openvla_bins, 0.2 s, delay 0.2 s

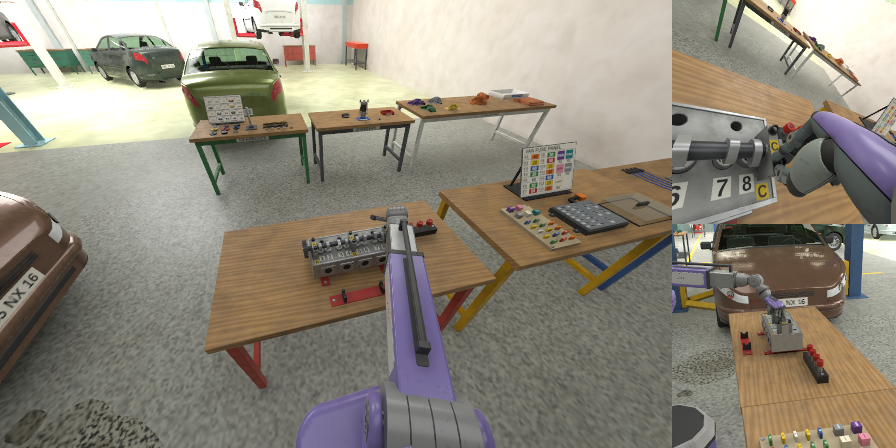R 248 42 1032, 0 74 67, 37 -62 69, 3, tips 11 39 121, 23 53 121, 6 60 123, -8 28 65, -17 31 56. Base. Camera 905, 0 -75 -67

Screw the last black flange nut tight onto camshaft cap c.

126 128 128 130 106 109 0 127 127 129 128 129 128 128 128 128 128 129 128 128 128 128 128 128 128
